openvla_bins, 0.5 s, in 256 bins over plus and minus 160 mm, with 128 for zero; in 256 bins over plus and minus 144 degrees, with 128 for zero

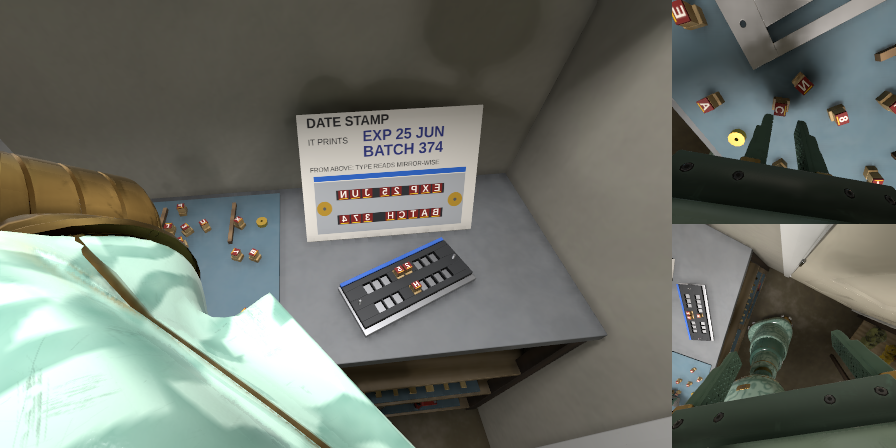R 453 66 121, 1 62 78, 69 56 -45, 110. L -409 129 665, 0 64 77, 53 -65 54, 27. Base. Head 46 51. Camera 669, 0 -63 -77

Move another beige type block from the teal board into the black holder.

128 128 128 128 128 128 255 122 132 131 128 126 125 63 128 128 128 128 128
